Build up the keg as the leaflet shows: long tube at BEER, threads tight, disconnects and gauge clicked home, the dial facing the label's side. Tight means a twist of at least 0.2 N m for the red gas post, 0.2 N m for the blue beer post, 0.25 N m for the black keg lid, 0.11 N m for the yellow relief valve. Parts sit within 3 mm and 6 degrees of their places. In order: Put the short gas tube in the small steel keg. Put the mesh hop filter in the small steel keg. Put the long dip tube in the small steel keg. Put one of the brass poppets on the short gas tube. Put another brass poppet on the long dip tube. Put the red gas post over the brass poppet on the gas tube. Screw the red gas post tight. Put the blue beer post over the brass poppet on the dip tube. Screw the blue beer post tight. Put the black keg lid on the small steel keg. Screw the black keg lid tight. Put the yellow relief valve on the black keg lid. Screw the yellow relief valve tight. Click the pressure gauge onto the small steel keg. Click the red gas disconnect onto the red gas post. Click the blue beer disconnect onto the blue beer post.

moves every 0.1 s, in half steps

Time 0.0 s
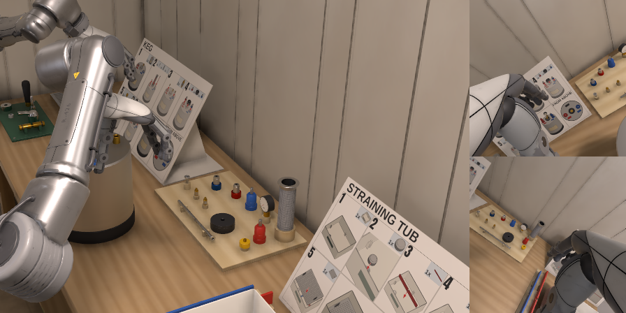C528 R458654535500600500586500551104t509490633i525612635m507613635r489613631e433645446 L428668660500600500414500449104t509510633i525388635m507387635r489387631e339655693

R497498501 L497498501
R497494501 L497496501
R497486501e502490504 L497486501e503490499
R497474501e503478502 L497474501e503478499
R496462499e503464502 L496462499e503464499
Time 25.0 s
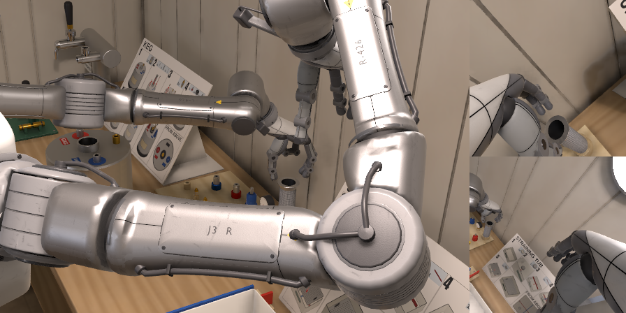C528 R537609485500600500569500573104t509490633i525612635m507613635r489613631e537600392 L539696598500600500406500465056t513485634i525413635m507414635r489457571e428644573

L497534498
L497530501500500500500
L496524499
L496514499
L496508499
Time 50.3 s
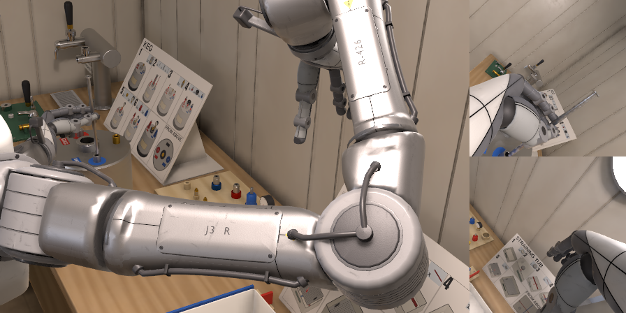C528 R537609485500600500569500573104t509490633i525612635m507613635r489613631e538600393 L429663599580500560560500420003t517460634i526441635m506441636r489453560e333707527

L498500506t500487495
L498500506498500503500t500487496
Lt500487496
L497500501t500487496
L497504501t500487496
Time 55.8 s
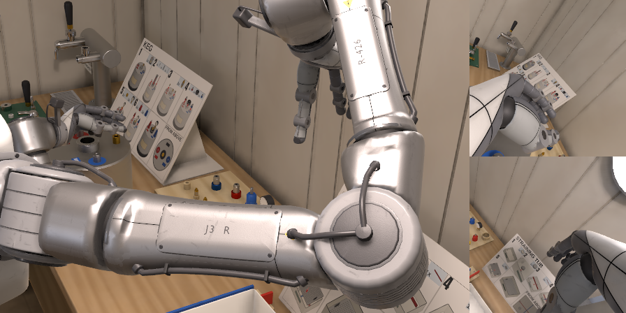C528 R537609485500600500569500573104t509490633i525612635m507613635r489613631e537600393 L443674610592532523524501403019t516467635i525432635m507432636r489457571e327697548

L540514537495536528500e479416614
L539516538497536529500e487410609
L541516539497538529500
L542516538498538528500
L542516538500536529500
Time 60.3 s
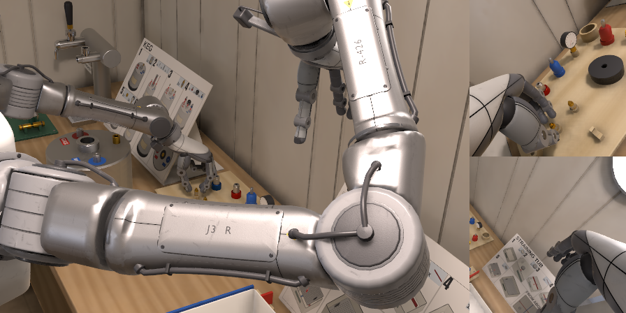C528 R537609485500600500569500573104t509490633i525612635m507613635r489613631e537600392 L484731640500600500402500482019t516467635i525432635m507432636r489457571e390648594

L496508499500500500500
L497504498
hold
hold
hold
Lt501496500i500504500m500504500
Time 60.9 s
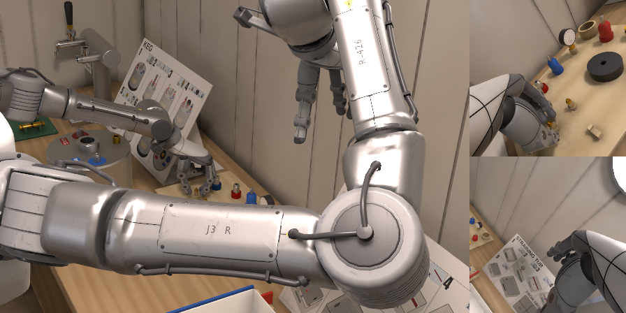C528 R537609485500600500569500573104t509490633i525612635m507613635r489613631e537600392 L484733640500600500402500482019t516467635i525432635m507432636r489457571e390649593

Lt501494500i500505500m500506500
Li500505500
Lt501495500i500506500m500506500
Lt501495500i500505500m500506500
Lt501495500i500506500m500506500
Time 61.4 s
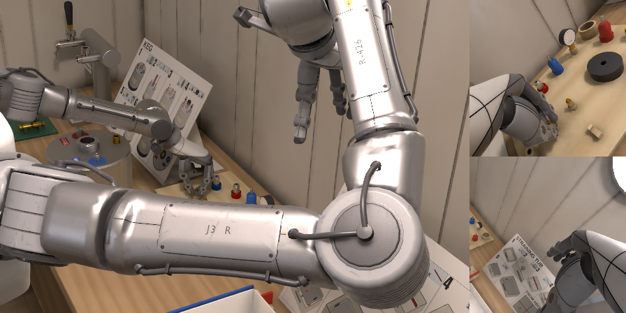C528 R537609485500600500569500573104t509490633i525612635m507613635r489613631e537600392 L484733640500600500402500482003t517459635i526440636m507441636r489457571e390649593

Lt500499499i500503499m500502499
Lt500495498m500502498r500500498
Lr500500497
Lt501493498i499502499m500503498r500500497
Lm500504499r500500497
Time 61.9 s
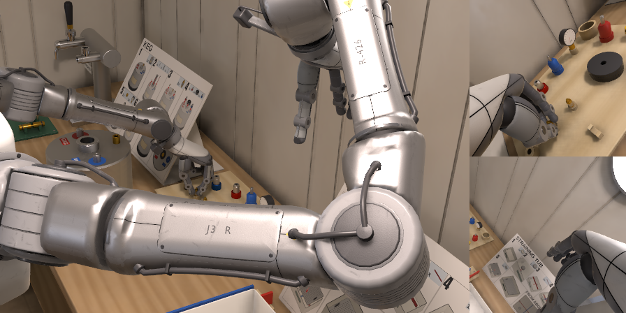C528 R537609485500600500569500573104t509490633i525612635m507613635r489613631e537600392 L484733640500600500402500482001t517459634i526441635m507441635r489457569e390649593

hold
Lt500495499i500503499r500499498
hold
hold
L497490498
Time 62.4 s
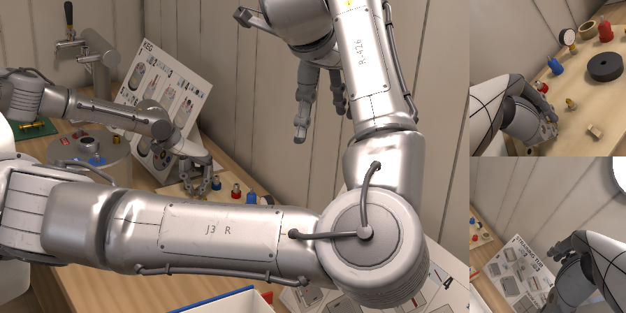C528 R537609485500600500569500573104t509490633i525612635m507613635r489613631e537600392 L484733640500600500402500482001t517459635i526441635m507442636r489456566e390649593

L497482498e504488505
L497474498500502500500e501482506
L496464499500504500500e497480508
L496446499500512500500e492474509
L492428497501518498500e489466517
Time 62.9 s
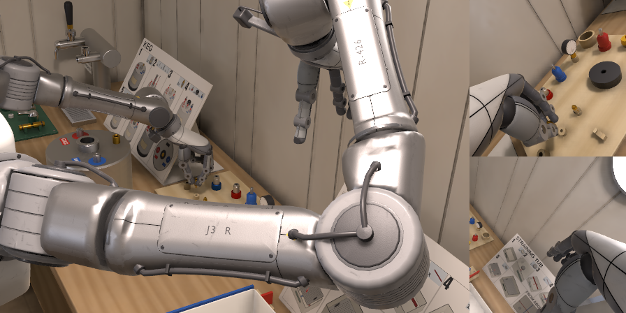C528 R537609485500600500569500573104t509490633i525612635m507613635r489613631e537600392 L484724640500600500401500488001t517459635i526442635m507442636r489456566e388644596

L485412497501524498500
L476398496498530499500
L464394493498532499500
L455398492498532499500
L441404492500532500500
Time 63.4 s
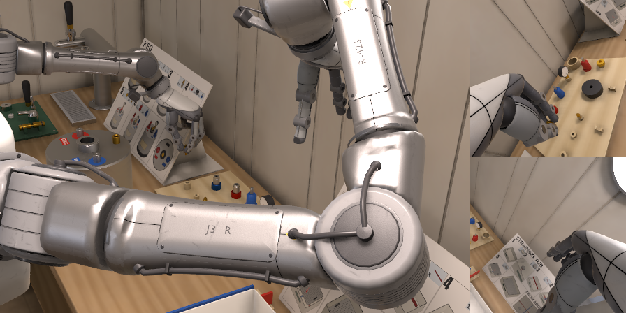C528 R537609485500600500569500573104t509490633i525612635m507613635r489613631e537600392 L476699639502600501401502514001t517459635i526442635m507442636r489456566e377632601

L429412491497532501500e451456513
L415426491497532501500e443460510
L407438488497534501500e439468505
L400450488497534501500
L395460488497532501500
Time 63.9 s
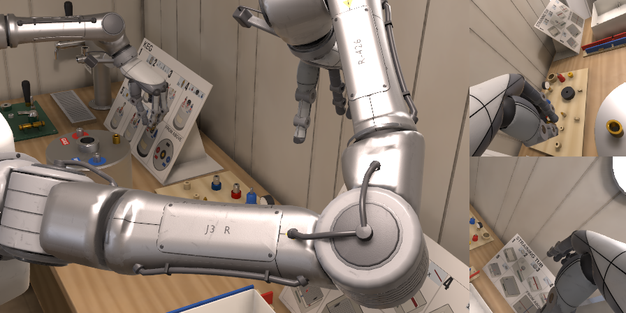C528 R537609485500600500569500573104t509490633i525612635m507613635r489613631e537600392 L456683636503600501408502539001t517459635i526442635m507442636r489456566e359622603

L394470486497532501500
L391476487497532501500
L391478487497532501500
L394482486497532501500e443478488
L402490488497528501500
